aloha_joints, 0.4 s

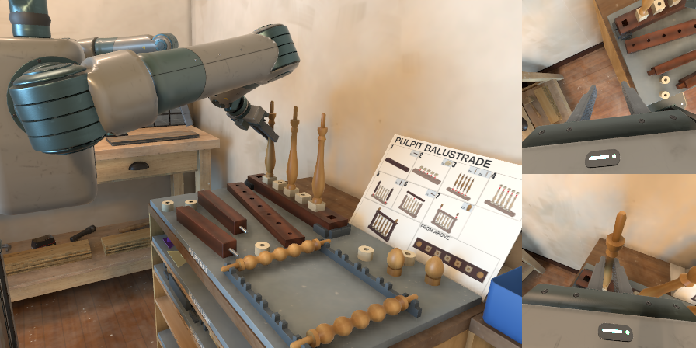R joints 103 -11 -111 83 -132 65 98, 719 244 215, 77 20 -60, 26 -96 1, 18. L joints 130 80 -119 119 -85 82 23, 509 463 247, 25 -7 -97, -26 -97 0, 60. Torso joints 751. Base. Camera 33 -869 497, 48 82 -30, 87 -50 3
[2.263, 1.404, -2.069, 2.084, -1.490, 1.438, 0.404, 0.47, 1.794, -0.192, -1.937, 1.453, -2.303, 1.136, 1.709, 0.14, 0.751, 0.000, 0.000, 0.000]

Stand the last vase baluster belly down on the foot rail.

[2.263, 1.404, -2.070, 2.083, -1.490, 1.437, 0.403, 0.47, 1.792, -0.192, -1.936, 1.448, -2.294, 1.133, 1.700, 0.28, 0.751, 0.000, 0.000, 0.000]
